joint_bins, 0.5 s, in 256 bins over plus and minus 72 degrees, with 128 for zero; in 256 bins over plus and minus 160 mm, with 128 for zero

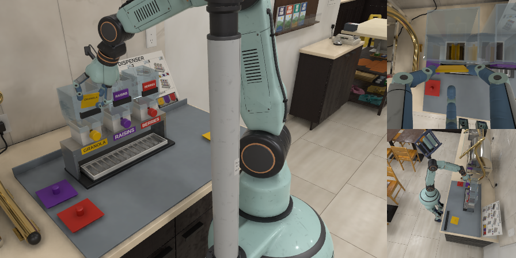R joints -20 3 109 -4 36 140, 493 171 312, 44 15 -88, -39 -86 -34, 54, tips 0 -40 147, 36 21 147, -20 12 143. Torso joints 310. Base. Camera -340 590 698, 61 -63 -49, -71 -70 1

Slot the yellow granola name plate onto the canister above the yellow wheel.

127 128 131 124 122 135 68 128 128 128 128 128 128 129 128 127 128 128 128 128
